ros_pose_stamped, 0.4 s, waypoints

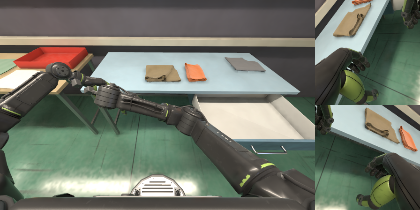R 449 152 956, 5 8 -100, 95 -32 3, 54, tips 15 12 124, 21 81 125, 4 81 125, -13 82 122, -27 83 110. L 538 303 955, -5 -8 -100, -73 68 -1, 53, tips 15 -13 124, 21 -81 125, 4 -81 125, -13 -81 122, -28 -83 109. Base. Head 0 49. Camera 101 4 1377, 66 0 -75, 0 -100 0
right_pose: {position: {x: 0.4487, y: 0.1522, z: 0.9560}, orientation: {x: -0.811, y: -0.583, z: -0.044, w: 0.016}}
right_gripper: {position: 0.0535}
right_thumb: {thumb_x: 0.0145, thumb_y: 0.0125, thumb_z: 0.1243}
right_index: {index_x: 0.0209, index_y: 0.0812, index_z: 0.1253}
right_middle: {middle_x: 0.0035, middle_y: 0.0808, middle_z: 0.1253}
right_ring: {ring_x: -0.0126, ring_y: 0.0817, ring_z: 0.1217}
right_little: {little_x: -0.0271, little_y: 0.0834, little_z: 0.1097}
left_pose: {position: {x: 0.5376, y: 0.3033, z: 0.9555}, orientation: {x: 0.399, y: -0.916, z: 0.024, w: 0.039}}
left_gripper: {position: 0.0533}
left_thumb: {thumb_x: 0.0147, thumb_y: -0.0127, thumb_z: 0.1242}
left_index: {index_x: 0.0214, index_y: -0.0809, index_z: 0.1250}
left_middle: {middle_x: 0.0040, middle_y: -0.0810, middle_z: 0.1252}
left_ring: {ring_x: -0.0126, ring_y: -0.0813, ring_z: 0.1215}
left_little: {little_x: -0.0277, little_y: -0.0834, little_z: 0.1094}
base: {forward: 0.0000, left: 0.0000, turn_left: 0.000}
head: {pan: 0.001, tilt: 0.850}

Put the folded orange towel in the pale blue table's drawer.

right_pose: {position: {x: 0.4468, y: 0.1516, z: 0.9572}, orientation: {x: -0.811, y: -0.583, z: -0.044, w: 0.016}}
right_gripper: {position: 0.0534}
right_thumb: {thumb_x: 0.0146, thumb_y: 0.0123, thumb_z: 0.1243}
right_index: {index_x: 0.0209, index_y: 0.0813, index_z: 0.1253}
right_ring: {ring_x: -0.0125, ring_y: 0.0819, ring_z: 0.1217}
right_little: {little_x: -0.0271, little_y: 0.0838, little_z: 0.1096}
left_pose: {position: {x: 0.5357, y: 0.3027, z: 0.9568}, orientation: {x: 0.399, y: -0.916, z: 0.025, w: 0.039}}
left_gripper: {position: 0.0536}
left_thumb: {thumb_x: 0.0148, thumb_y: -0.0124, thumb_z: 0.1242}
left_index: {index_x: 0.0214, index_y: -0.0811, index_z: 0.1250}
left_middle: {middle_x: 0.0040, middle_y: -0.0811, middle_z: 0.1252}
left_ring: {ring_x: -0.0125, ring_y: -0.0815, ring_z: 0.1216}
left_little: {little_x: -0.0277, little_y: -0.0836, little_z: 0.1094}
base: {forward: 0.0170, left: 0.0072, turn_left: -0.035}
head: {pan: 0.003, tilt: 0.850}
